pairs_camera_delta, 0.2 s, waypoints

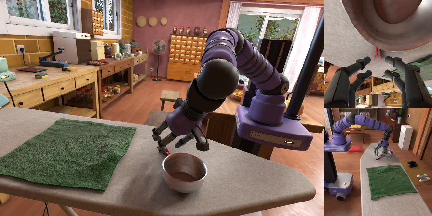R 19 98 515, -34 61 72, -85 13 -51, 32, tips 18 -24 147, 18 24 146, -18 24 147, -18 -24 147. Camera 1201, 8 -93 -36

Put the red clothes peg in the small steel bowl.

position x=-1 y=+13 z=+6 rotation rx=-0.1 ry=+0.0 rz=+0.0 grip=+1 index index_x=+0 index_y=+0 index_z=+0 middle middle_x=+0 middle_y=+0 middle_z=+0 ring ring_x=+0 ring_y=+0 ring_z=+0
